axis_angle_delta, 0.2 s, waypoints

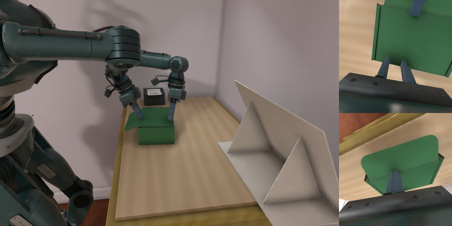R 421 65 881, 38 -4 -92, 26 96 7, 0. L 540 19 883, -19 -9 -98, 25 96 -14, 30. Base. Camera 321 -760 1237, 24 89 -39, 96 -27 0

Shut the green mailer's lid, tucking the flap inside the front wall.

right position: -0.2 0.0 -1.3; rotation: 0.16 0.98 0.14 1.6; gripper: 0.0
left position: 0.9 0.0 0.6; rotation: 0.16 -0.60 -0.78 0.2
base: 0.0 0.0 0.0
